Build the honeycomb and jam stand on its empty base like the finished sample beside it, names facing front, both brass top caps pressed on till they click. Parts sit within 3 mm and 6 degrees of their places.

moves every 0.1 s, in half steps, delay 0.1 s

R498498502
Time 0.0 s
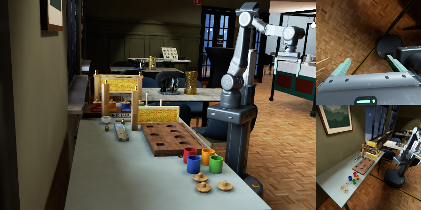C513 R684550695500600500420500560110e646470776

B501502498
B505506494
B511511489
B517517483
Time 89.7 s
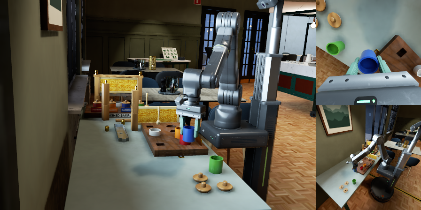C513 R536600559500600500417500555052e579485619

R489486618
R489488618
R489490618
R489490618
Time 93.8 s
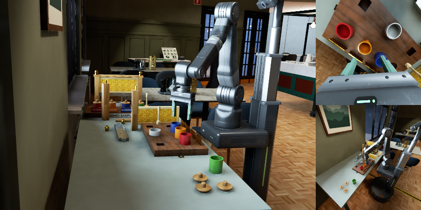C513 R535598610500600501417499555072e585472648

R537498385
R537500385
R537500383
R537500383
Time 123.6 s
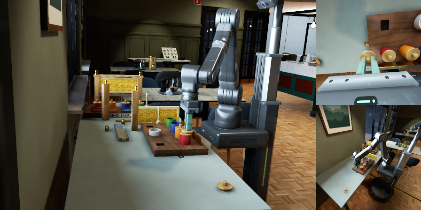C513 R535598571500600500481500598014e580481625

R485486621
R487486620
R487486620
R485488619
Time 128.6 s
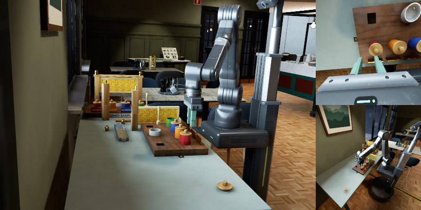C513 R542597575500600501481499598036e584478630

R529510385
R529508385
R529508385
R529508385
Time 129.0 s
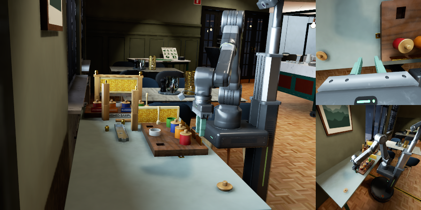C513 R549599549500600501481499598036e585486614

R529508385
R529508385
R529510385
R529512385
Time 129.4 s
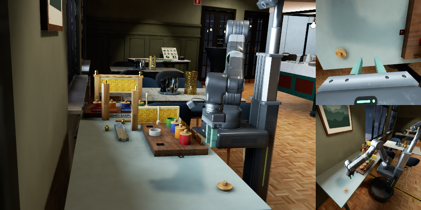C513 R555601526500600501481499598036e587495602

R529518389
R526532397
R524546411
R514550445
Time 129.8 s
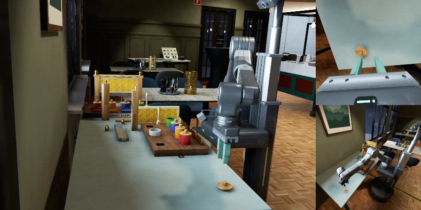C513 R562608499500600501481499598036e590517582

R505544478
R500524496
hold
hold
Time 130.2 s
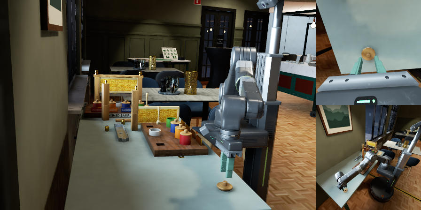C513 R563615496500600500481500598036e590522579

hold
hold
R500518502
R502538502
R502546502
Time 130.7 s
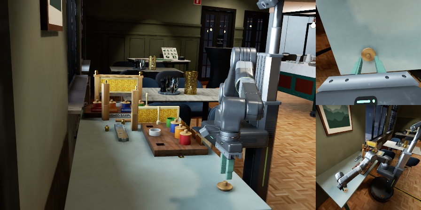C513 R563619496500600500481500598036e590524578

R500538502500500500471
R500520502
hold
hold
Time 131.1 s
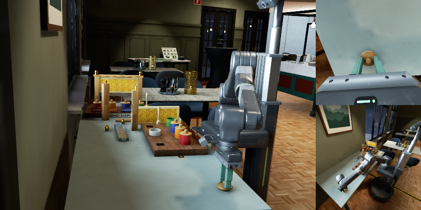C513 R563624496500600500481500598015e589527576

hold
hold
R500494504
R500476506
R497454512
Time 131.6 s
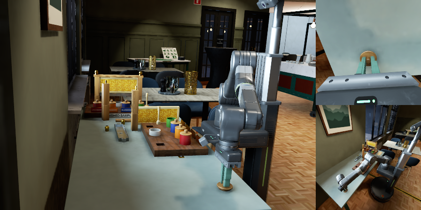C513 R563624497500600500481500598014e589526576

R492436540
R483430571
R478440595
R475458609
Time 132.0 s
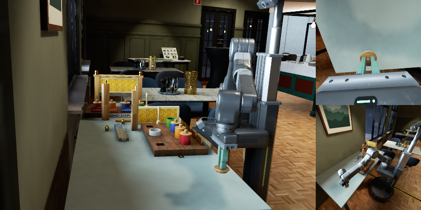C513 R559609510500600500481500598014e588508588

R473470615
R471476617
R473478617
R473478617
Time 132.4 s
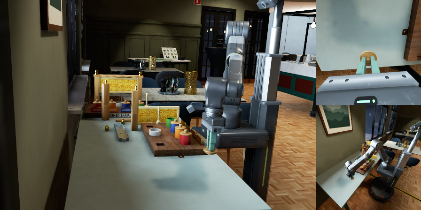C513 R553604536500600500481500598014e586492605

R473478617
R473480617
R473480615
R473480615
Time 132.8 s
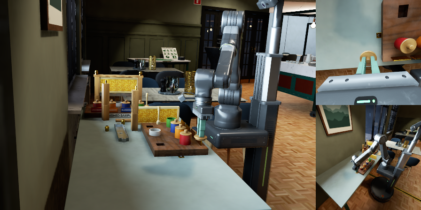C513 R546599561500600500481500598014e584482622

R471478617
R471478617
R473480617
R473480617
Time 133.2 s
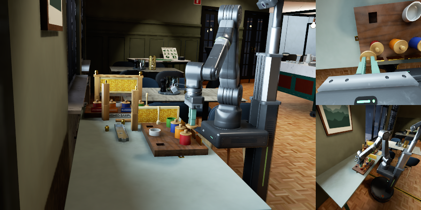C513 R540595587500600500481500598014e585474639

R473478617
R471478615
R471480615
R471482617
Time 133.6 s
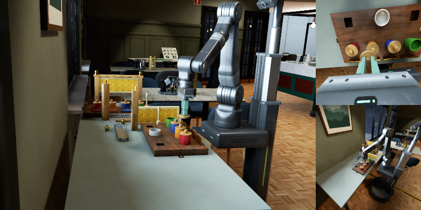C513 R533591612500600499481501598014e588470655

R471486617
R471492617
R471502617
R471516613
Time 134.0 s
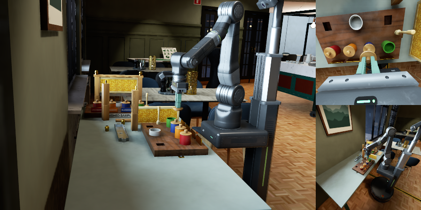C513 R527589638500600499481501598014e591469664

R476540595
R481560571
R486558539
R493546514
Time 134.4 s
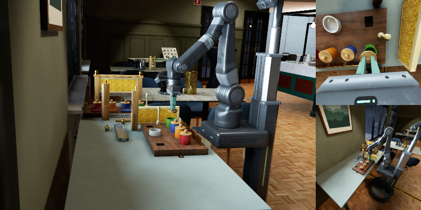C513 R523600654501600500481500598014e581470662

R498526502
hold
hold
hold
R500502500
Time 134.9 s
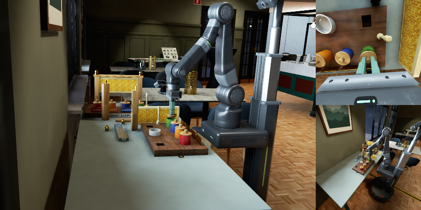C513 R523603654500600500481500598014e578471661

R500506500
R500510500
R500510500
R502510500
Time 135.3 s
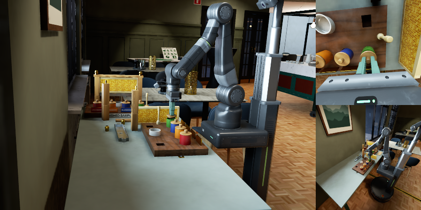C513 R522605654500600500481500598014e577472660

R502508500
R500508500
R500508500
R500508500
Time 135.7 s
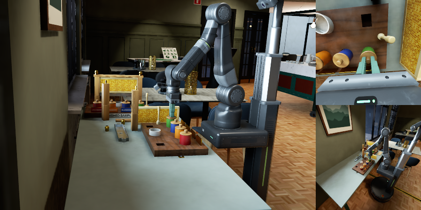C513 R522607654500600500481500598014e574472659

hold
hold
R500500500
hold
hold
hold
R502500500500500500515
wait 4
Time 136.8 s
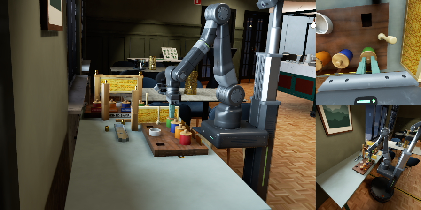C513 R523608654500600500481500598020e574472659

hold
R500496500
R500478500
R498458502
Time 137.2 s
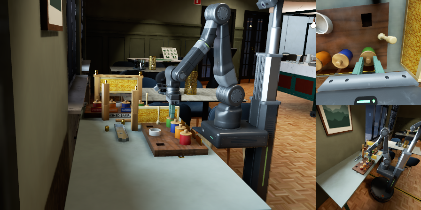C513 R522607654500600500481500598029e576472660

R486430501498498500500
R472410501500498500528
R454406502500498500500
R438410503500496500500
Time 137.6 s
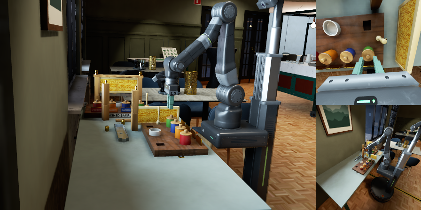C513 R518591654500600500480500598029e586469665

R424416503
R418422500500498500500
R412428502500496500500
R408432504500496500500
